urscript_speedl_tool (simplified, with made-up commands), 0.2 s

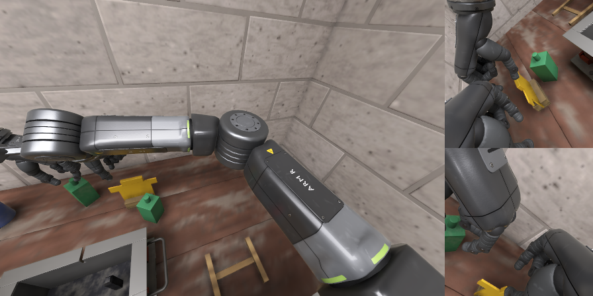R -299 353 284, 0 100 1, -36 -1 93, 15, tips 15 26 124, 15 68 126, 7 44 74, -10 40 66, -22 39 59. L -395 355 249, 0 100 1, -94 0 -35, 15, tips 15 -26 124, 15 -68 126, 6 -44 74, -10 -40 66, -22 -39 59. Base. Camera 527, 5 65 76, 100 -8 0

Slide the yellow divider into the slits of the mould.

right: speedl(in_tool([0.002, 0.007, 0.005, 0.00, 0.00, 0.00]), a=5)
right: rq_move(218)
right: set_thumb([0.000, 0.000, 0.000])
right: set_index([0.000, 0.000, 0.000])
right: set_middle([0.000, 0.000, 0.000])
right: set_ring([0.000, 0.000, 0.000])
right: set_little([0.000, 0.000, 0.000])
left: speedl(in_tool([-0.007, 0.002, 0.006, 0.00, 0.00, 0.00]), a=5)
left: rq_move(215)
left: set_thumb([0.000, 0.000, 0.000])
left: set_index([0.000, 0.000, 0.000])
left: set_middle([0.000, 0.000, 0.000])
left: set_ring([0.000, 0.000, 0.000])
left: set_little([0.000, 0.000, 0.000])
set_base([0.000, 0.000, 0.00])
